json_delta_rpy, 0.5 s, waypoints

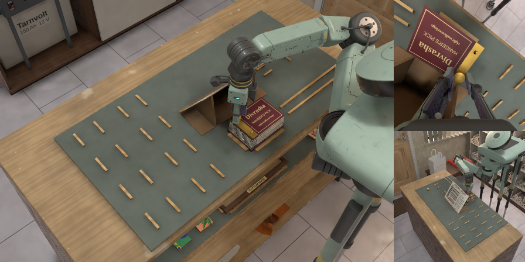R 538 27 105, 0 0 -100, -45 89 1, 24. Base. Camera 20 752 1198, 41 -44 -80, -73 -68 -1

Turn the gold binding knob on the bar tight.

{"arm": {"position": {"x": 2.3, "y": 0.0, "z": 0.0}, "rotation": {"roll": -0.2, "pitch": -0.4, "yaw": -63.6}, "grip": 0.10}}
